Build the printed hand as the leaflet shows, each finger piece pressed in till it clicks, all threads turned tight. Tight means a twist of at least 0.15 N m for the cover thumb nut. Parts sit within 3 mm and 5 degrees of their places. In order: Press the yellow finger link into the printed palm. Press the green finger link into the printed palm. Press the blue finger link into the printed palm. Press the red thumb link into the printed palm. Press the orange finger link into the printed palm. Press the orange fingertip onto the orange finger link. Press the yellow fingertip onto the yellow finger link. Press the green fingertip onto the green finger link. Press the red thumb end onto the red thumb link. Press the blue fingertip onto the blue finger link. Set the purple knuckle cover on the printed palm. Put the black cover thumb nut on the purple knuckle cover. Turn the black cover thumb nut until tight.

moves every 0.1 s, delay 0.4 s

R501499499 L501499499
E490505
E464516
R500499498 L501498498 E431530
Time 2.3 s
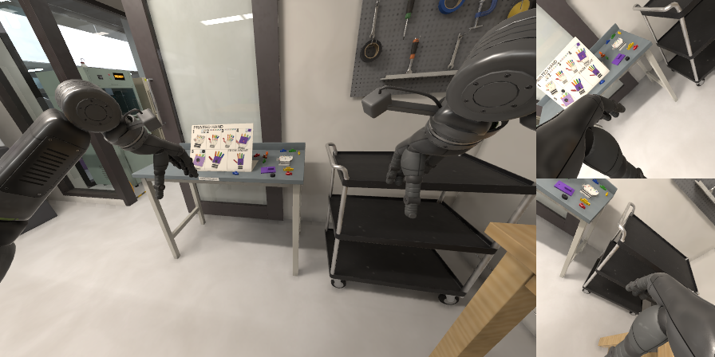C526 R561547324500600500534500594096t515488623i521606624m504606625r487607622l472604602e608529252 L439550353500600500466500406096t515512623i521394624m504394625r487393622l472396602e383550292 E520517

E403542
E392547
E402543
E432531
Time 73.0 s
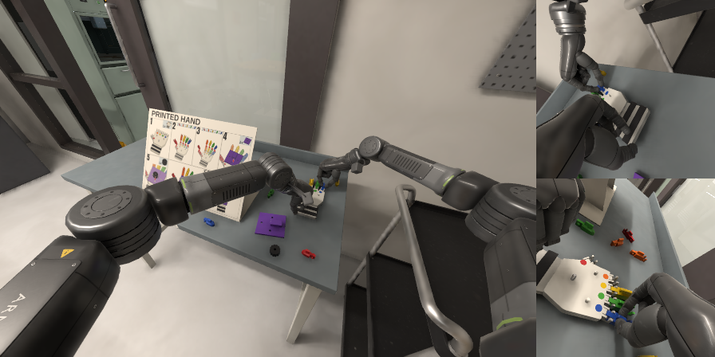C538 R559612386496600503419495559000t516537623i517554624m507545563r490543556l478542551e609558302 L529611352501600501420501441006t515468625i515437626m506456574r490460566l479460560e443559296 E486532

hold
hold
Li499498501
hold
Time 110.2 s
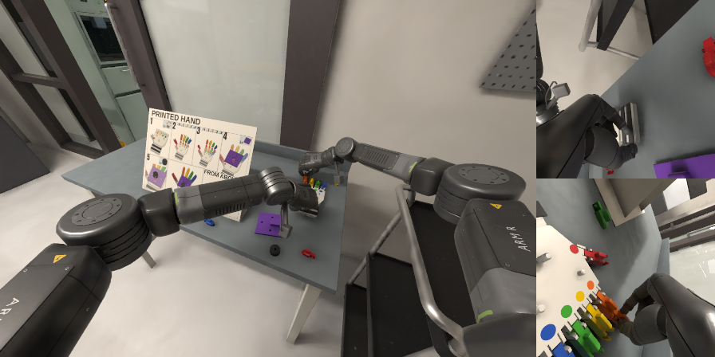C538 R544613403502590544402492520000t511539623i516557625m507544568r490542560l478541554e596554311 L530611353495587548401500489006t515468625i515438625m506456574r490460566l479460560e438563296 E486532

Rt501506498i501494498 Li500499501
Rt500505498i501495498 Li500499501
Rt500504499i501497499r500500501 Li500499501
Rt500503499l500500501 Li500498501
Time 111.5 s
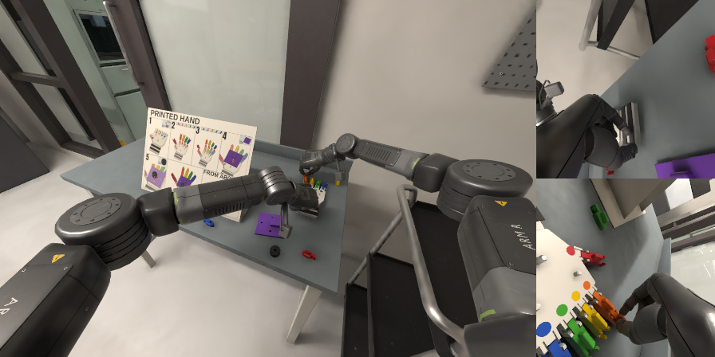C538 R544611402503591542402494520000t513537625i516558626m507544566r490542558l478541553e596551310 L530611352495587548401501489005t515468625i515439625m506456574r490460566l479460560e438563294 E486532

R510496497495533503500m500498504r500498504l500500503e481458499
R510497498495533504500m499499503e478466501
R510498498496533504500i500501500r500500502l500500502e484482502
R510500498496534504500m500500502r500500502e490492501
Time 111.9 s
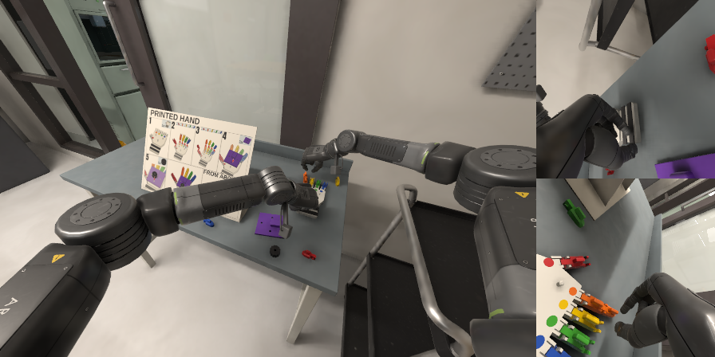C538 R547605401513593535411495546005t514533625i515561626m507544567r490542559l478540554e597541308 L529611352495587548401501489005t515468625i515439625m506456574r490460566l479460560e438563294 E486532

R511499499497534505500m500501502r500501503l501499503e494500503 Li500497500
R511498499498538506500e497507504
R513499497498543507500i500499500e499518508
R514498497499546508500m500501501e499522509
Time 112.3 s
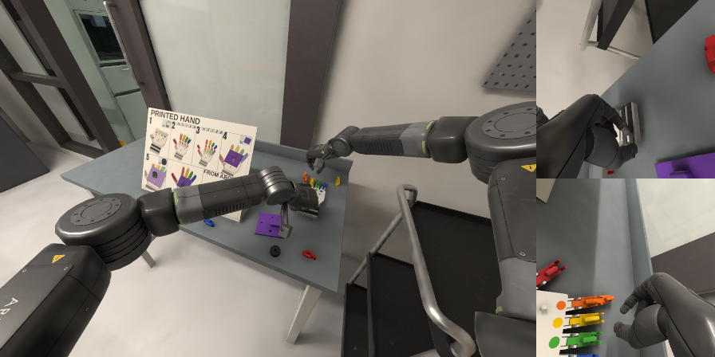C538 R552604400522595521443496582005t515532624i516561626m506542571r490539563l478540557e590527308 L530611352495587548401501489005t515468625i515438626m506456574r490460566l479460560e438563294 E486532

R514498497501547508500m500501501e497525509 Le502501500
R514499497502546507500e493525510
R515500496503546507500
R515500495504546507500
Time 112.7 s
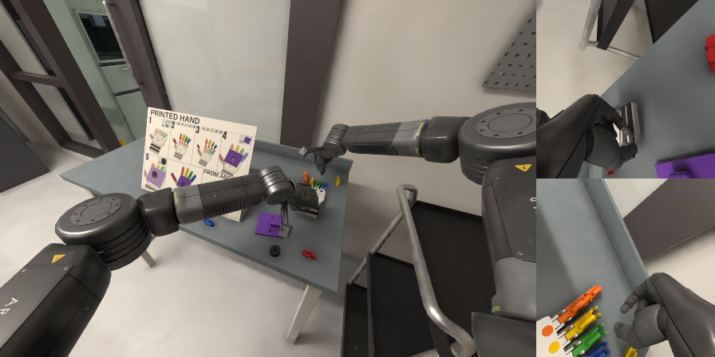C538 R557604399521598505494496600006t515532624i516562626m506543573r490540566l479539560e589530309 L530611352495587548401501489005t515468625i515438625m506456574r490460566l479460560e438563294 E486532

R514498495505546506500
R514499494506546505500 Li499498502
R515499494507545503500e476508509
R516500494507545502500e473509509
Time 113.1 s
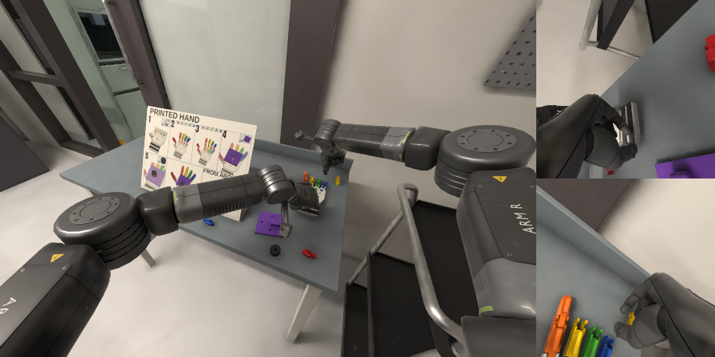C538 R564604397509600497559497581006t515532624i516561626m506544574r490540566l479539560e586538312 L530610352495587548401501489005t515468625i515438625m506456574r490460566l479460560e438562294 E486532

R517501494507545501500
R514507495506536500500 Li500497500
R509510496504524500500
R504511497502512500500
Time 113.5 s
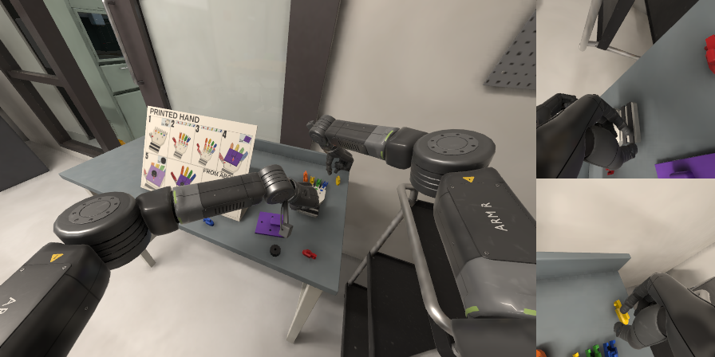C538 R570604395501600503597499526006t515532624i516561626m506544574r490540566l479539560e578542316 L530610352495587548401501489005t515468625i515439626m506456574r490460566l479460560e438562294 E486532

R501510498 Li500497500
R500506499
R500504499
hold
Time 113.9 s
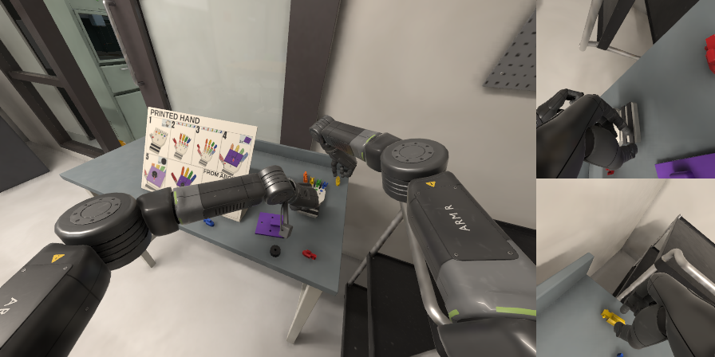C538 R576607394503599511597500474006t515532624i516561626m506544574r490540566l479539560e569548319 L530611352495587548401501489005t515468625i515438626m506456574r490460566l479460560e438563294 E486532

hold
hold
Rt500505500i500495500 Li500498501
R499499500501501500500
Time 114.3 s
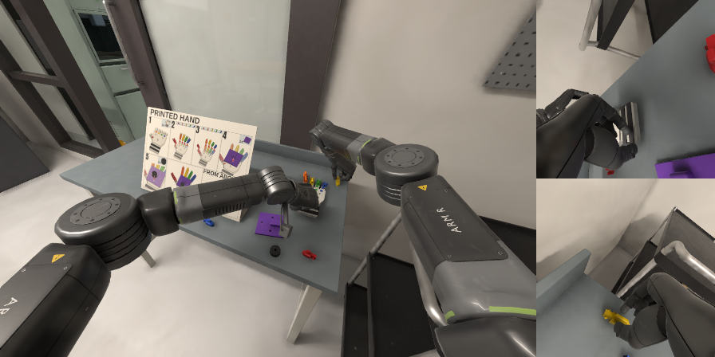C538 R576611394503599511596500470006t515532624i516561626m506544574r490540566l479539560e568551320 L530611352495587548401501489006t515468625i515438625m506456574r490460566l479460560e438563294 E486532

Rt500506500i500494500
R499499499500501500500t501505500i501494500
Rt500505500
Rt501504498i501495498r500500499l500500499
Rt501508496i501492496m500500497r500500497l500500497 Li500499501
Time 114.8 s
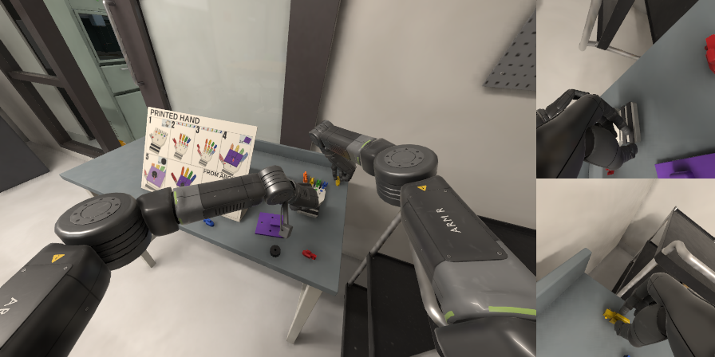C538 R576611394504599512595500470000t515535625i516558626m506544574r490540566l479539560e568551320 L530611352495587548401501489005t515468625i515438626m506456574r490460566l479460560e438563294 E486532

R499497499t501509496i501491496 Li500499500
R499487499t501510497m500500497r500500497l501500497
R495477500500496500500m500500497r500500497l501501498
R483476504500482500500i502491497m500500497l501501498
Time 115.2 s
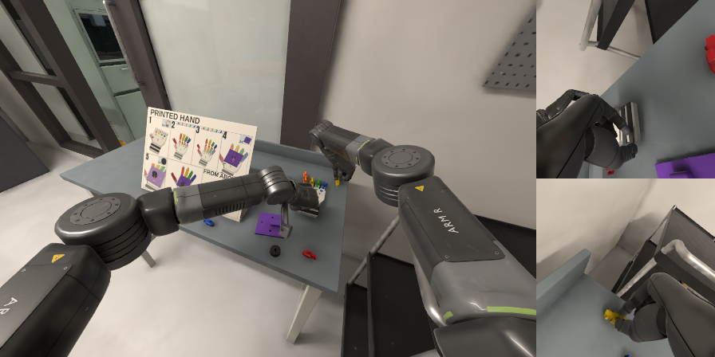C538 R576611394504599512595500469000t515538625i516555626m506544574r490540566l479539560e567551320 L530611352495587548401501489006t515468625i515438626m506456574r490460566l479460560e438563294 E486532

R470481507500467500500m500500497r499500497l500500498e517477494
R465489508500460499500e519480492
R467496508500458500500i501490497m500500497r500500497l500500498e518486494
R469500509500459500500
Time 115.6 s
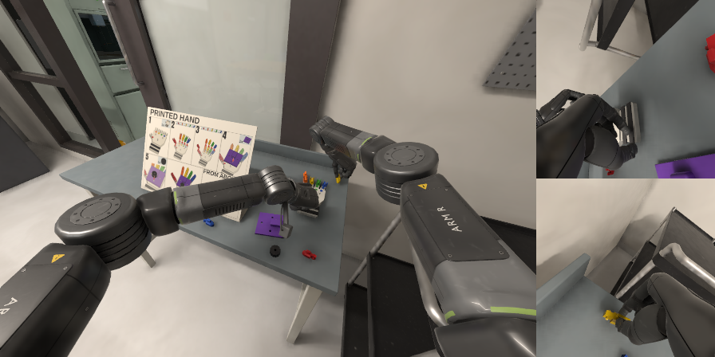C538 R575606394503599512596500471000t515539624i516555626m506544570r491540562l479540556e567549319 L530611352495587548401501489005t515468625i515438625m506456574r490460566l479460560e438563294 E486532

R470498509500458500500m500500497r500501498l500501498
R471498508500458500500 Li500500501
R472499508501459501500e515499495
R471499508501459501500m500501498r500501499l500501499
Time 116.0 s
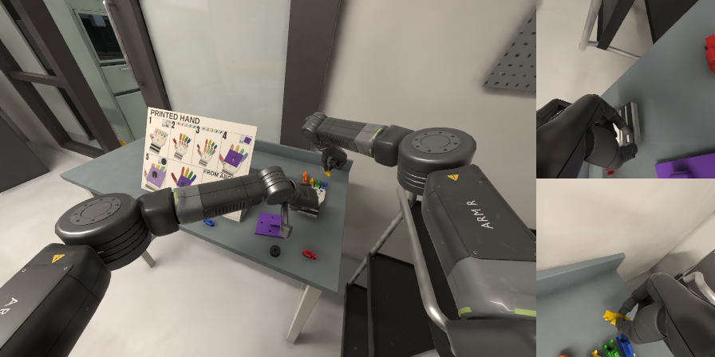C538 R562602398497599511597500524000t515539624i517555626m506544567r490540559l479540554e575541317 L530611352495587548401501489006t515468625i515438625m506456574r490460566l479460560e438563294 E486532

R471498508500459500500 Li500499500
R470499509500459500500
R469500510500459501500r499501499
R467501510500460501500
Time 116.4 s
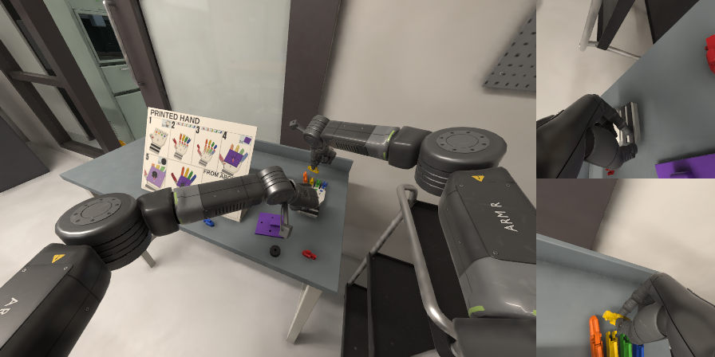C538 R550602402491599508565500576000t515539624i516555626m506544564r490541557l478541552e582539315 L530611352495587548401501489005t515468625i515439626m506456574r490460566l479460560e438563294 E486532

R466504510500462501500
R473511507501472501500
R485518504501484500500 Li500499500
R495517501501493500500e491511503
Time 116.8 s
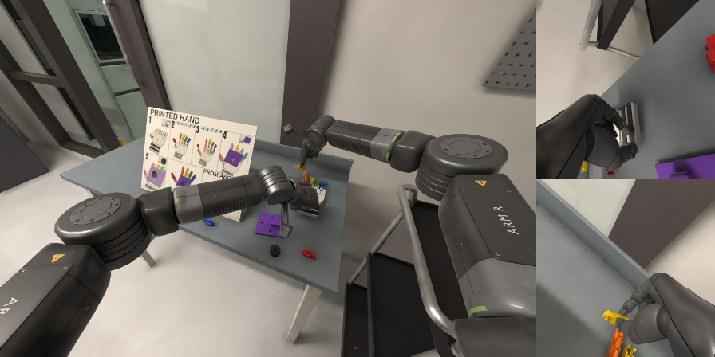C538 R537602406489599501510500599000t515539624i516555626m506545563r490542557l478542551e583543315 L530611352495587548401501489005t515468625i515439626m506456574r490460566l479460560e438563294 E486532

R499512499
R500506499
R500505498
R499501499500500500500
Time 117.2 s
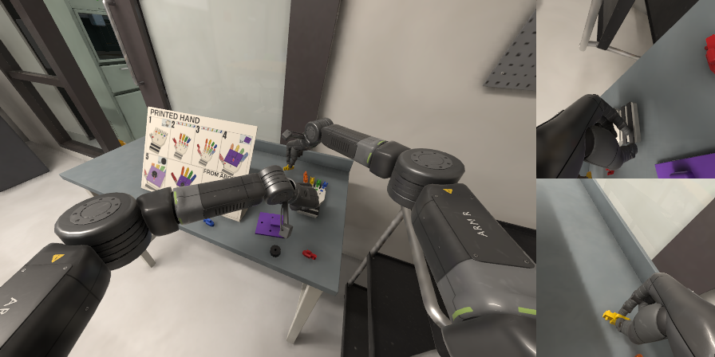C538 R526606409489599496469500595000t515539624i516555626m506545563r490542556l478542551e575552318 L530611352495587548401501489005t515468625i515438626m506456574r490460566l479460560e438563294 E486532

hold
hold
hold
Rt501505499i501494498
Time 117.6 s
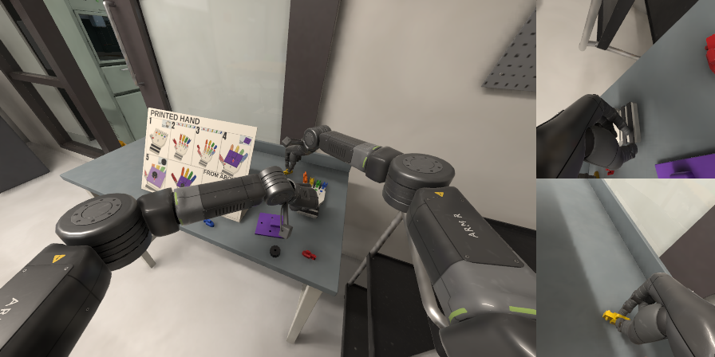C538 R526611409489599497468500595000t515539624i516555626m506545563r490542556l478542551e574554319 L530611352495587548401501489005t515468625i515438625m506456574r490460566l479460560e438563294 E486532

Rt500501500i500499500
Rt500499500i500501500
Rt500499500i500502500
Rt500498500i500502500
Rt500498500i499503500
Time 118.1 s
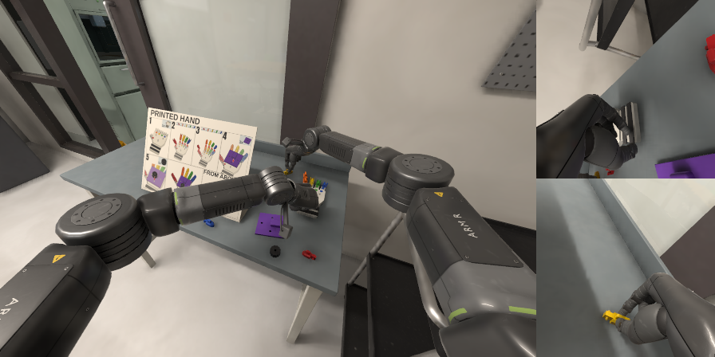C538 R526611409489599496468500595000t515538624i516555626m506545563r490542556l478542551e574555319 L530611352495587548401501489005t515468625i515438625m506456574r490460566l479460560e438563294 E486532

R499497499501499498500t500495500i499506500m500499503r500499502l500499502
R499495498501498495500t500497500i499505500m500499504r500499504
R498494498502498493500t501498500m500499508l501498505
R497495498504498491500r500499506l500499504
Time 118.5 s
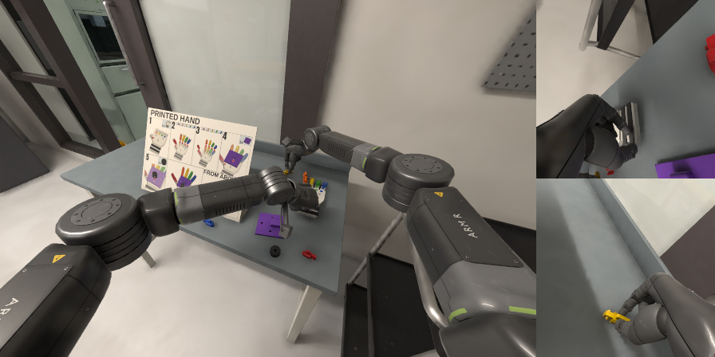C538 R526611409489599496468500595000t514536625i516557626m506545563r490542556l478542551e574554319 L530611352495587548401501489005t515468625i515438625m506456574r490460566l479460560e438563294 E486532

R497496498504497490500i500500499l500500503
R497496498504497490500i500499499m500500502r500499505l500500502
R497498497504497489500m500500502r500500502
R497497498504497489500m500500502r500500502l501500501
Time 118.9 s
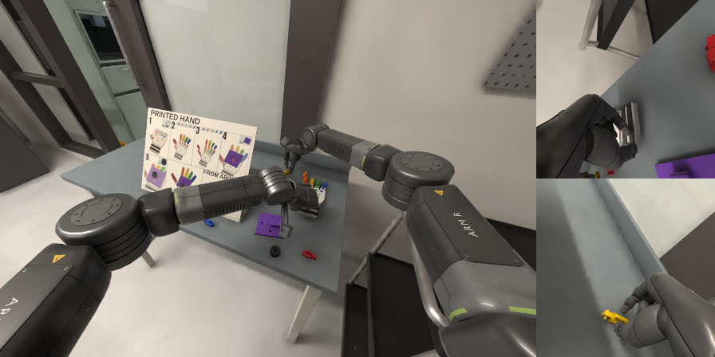C538 R526610409495600498466500594006t514533625i515562626m507544567r490541560l478541554e573553319 L530611352495587548401501489005t515468625i515438625m506456574r490460566l479460560e438563294 E486532

R498496498504497490500m500500502l501500501 Li500499501
R498497498505498491500
R498498498504498492500l500499501
R498500498502498494500e494495501
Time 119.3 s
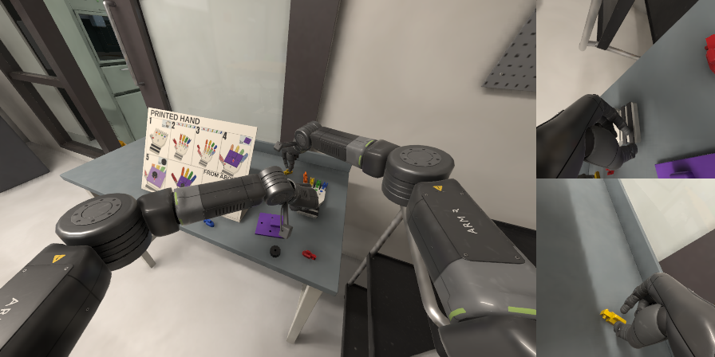C538 R525609409510599504462500592005t515533625i515562625m507543572r490540565l478540558e572550319 L530611352495587548401501489005t515468625i515438625m506456574r490460566l479460560e438563294 E486532

R499504498501499497500
R499507499l501500501
R499505499
R499503499 Li500498500
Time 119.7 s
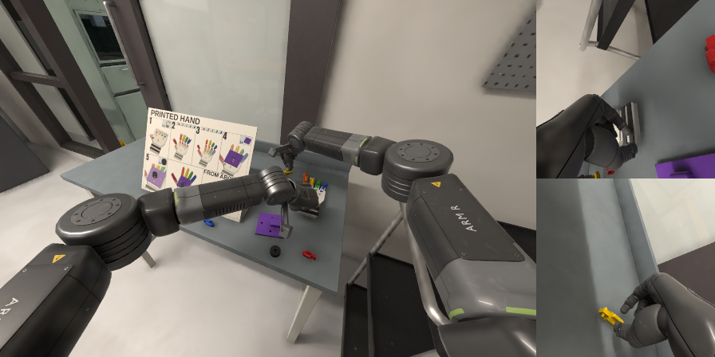C538 R525608409523597511459500591005t515533625i515562625m507543574r490540566l479540559e570547319 L530611352495587548401501489005t515468625i515439626m506456574r490460566l479460560e438563294 E486532

hold
R500500499
hold
hold
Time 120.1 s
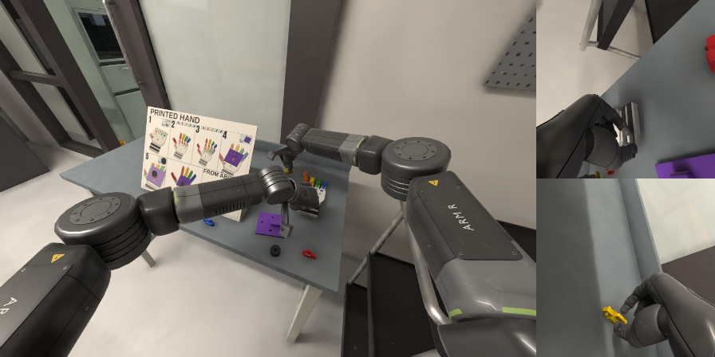C538 R525610409525596512458500591005t515533625i515562625m507543574r490540566l479539560e569547319 L530610352495587548401501489005t515468625i515439626m506456574r490460566l479460560e438562294 E486532

R499499499500501500500t500506500i501496500
R500499499500502500500
R500499499500502500500t500506499i501496500
Rt500506499i500496500
R499498499t500505500i500496500
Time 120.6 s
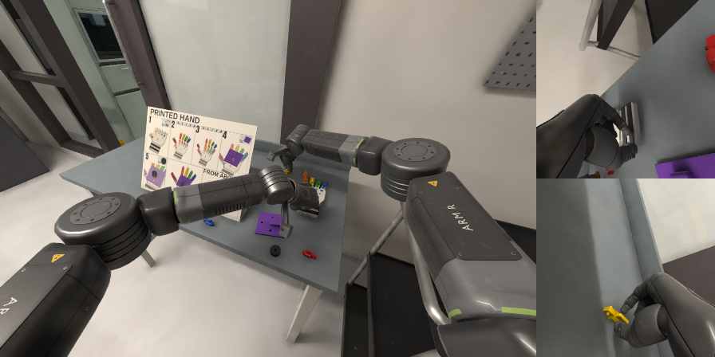C538 R525611409525596512458500591005t515533625i515562625m507543574r490540566l479539560e569547319 L530610352495587548401501489005t515468625i515438625m506456574r490460566l479460560e438563294 E486532

Rt500502499i500497499r500500499
Rt501506497i501493497m500500498r500500497l500500498
R500497499t501508497i501492497m500500497
R500489499t501509497i501492497m500500497r500500497l501500497
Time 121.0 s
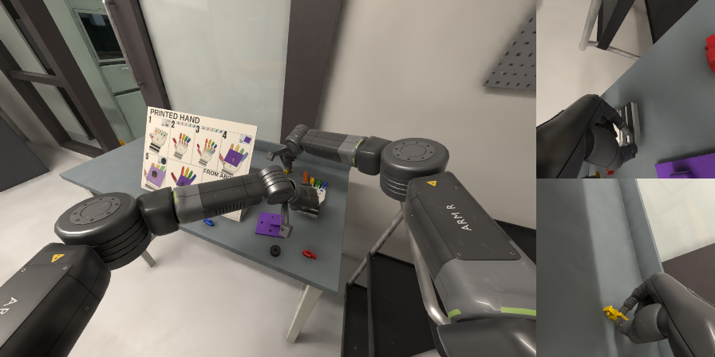C538 R525611409525596511460500592000t515539624i516558626m507543574r490540566l479539560e569547319 L530610352495587548401501489005t515468625i515438625m506456574r490460566l479460560e438563294 E486532

R502480498500498500500m500500497r500500497
R514477495501488500500m500500497r500500497l501501498
R527480491502476501500m500500497r500500497l500500498
R535488489502470502500
